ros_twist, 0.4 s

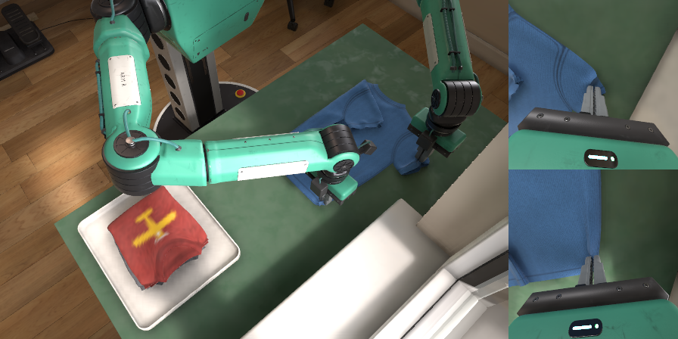R 647 -147 15, 3 0 -100, 100 -6 3, 4. L 738 109 20, 3 -1 -100, 100 -6 3, 2. Base. Camera 834 -524 846, -38 32 -87, 69 72 -3

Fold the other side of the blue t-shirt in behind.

right_twist: {linear: {x: -0.005, y: 0.001, z: 0.014}, angular: {x: -0.01, y: -0.14, z: 0.00}}
right_gripper: {position: 0.005}
left_twist: {linear: {x: -0.020, y: 0.002, z: 0.055}, angular: {x: -0.01, y: -0.13, z: 0.00}}
left_gripper: {position: 0.006}
cmd_vel: {linear: {x: 0.000, y: 0.000}, angular: {z: 0.000}}
